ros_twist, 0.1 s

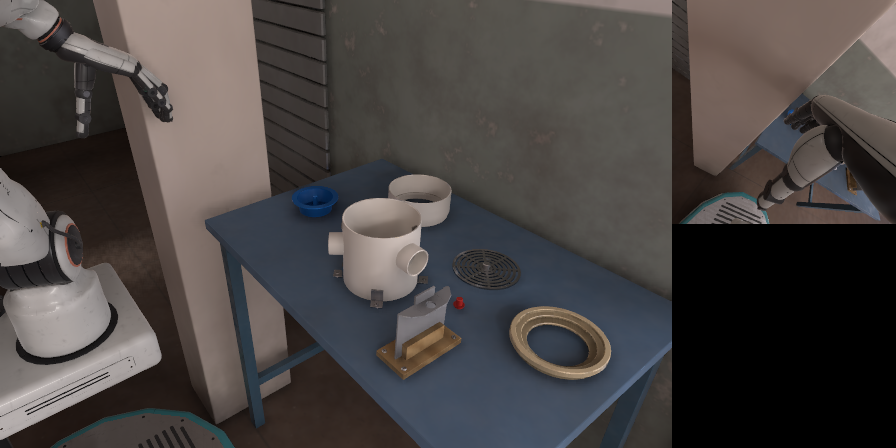R 301 243 300, 0 0 -100, 100 0 0, 136, tips 21 -15 175, 30 148 177, 6 149 178, -18 150 173, -40 147 146. Base. Camera 50 -849 664, 50 69 -53, 80 -60 -2

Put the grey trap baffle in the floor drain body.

twist: {linear: {x: -0.010, y: 0.007, z: 0.001}, angular: {x: -0.02, y: -0.02, z: 0.00}}
gripper: {position: 0.136}
thumb: {thumb_x: 0.000, thumb_y: 0.000, thumb_z: 0.000}
index: {index_x: 0.000, index_y: 0.000, index_z: 0.000}
middle: {middle_x: 0.000, middle_y: 0.000, middle_z: 0.000}
ring: {ring_x: 0.000, ring_y: 0.000, ring_z: 0.000}
little: {little_x: 0.000, little_y: 0.000, little_z: 0.000}
cmd_vel: {linear: {x: 0.058, y: -0.074}, angular: {z: 0.00}}
